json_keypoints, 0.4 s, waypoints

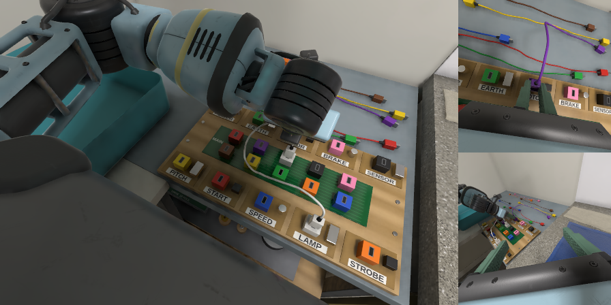R 412 -353 1100, 59 70 -40, 77 -64 1, 110. L 531 47 912, 59 -2 -81, 0 -100 2, 17. Base. Head 28 55. Camera 192 34 1252, 51 27 -82, 47 -88 0
{"right": {"points": [341.8, -437.6, 1148.6, 362.3, -311.8, 1099.9, 462.3, -394.9, 1100.9]}, "left": {"points": [459.9, 49.4, 1008.8, 530.8, 28.9, 912.4, 530.8, 65.7, 911.6]}, "base": [0.0, 0.0, 0.000], "head": [0.489, 0.961]}

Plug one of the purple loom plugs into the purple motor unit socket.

{"right": {"points": [342.8, -437.5, 1148.7, 363.3, -311.7, 1100.0, 463.3, -394.8, 1101.0]}, "left": {"points": [459.8, 49.5, 1007.1, 530.6, 23.6, 910.8, 530.7, 71.1, 909.8]}, "base": [-0.1, -0.2, 0.000]}
